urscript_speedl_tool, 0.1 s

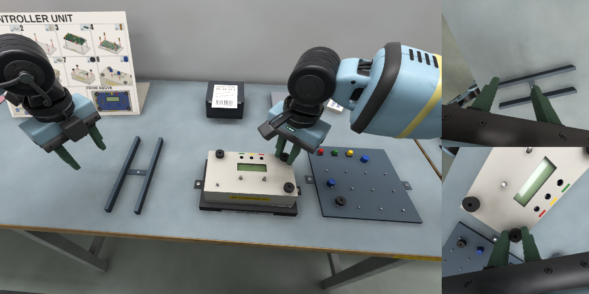R 150 400 310, 1 100 0, -74 0 68, 21. L -294 375 296, 0 100 -1, 54 1 84, 55. Base. Head 4 50. Camera 1292, 0 77 64, 100 0 0

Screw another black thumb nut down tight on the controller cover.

speedl(in_tool([0.000, 0.000, 0.000, 0.01, 0.01, 2.01]), a=5) # right
rq_move(229) # right
speedl(in_tool([0.000, 0.000, 0.000, 0.00, 0.00, 0.00]), a=5) # left
rq_move(127) # left
set_base([0.000, 0.000, 0.00])
set_head([0.00, 0.00])
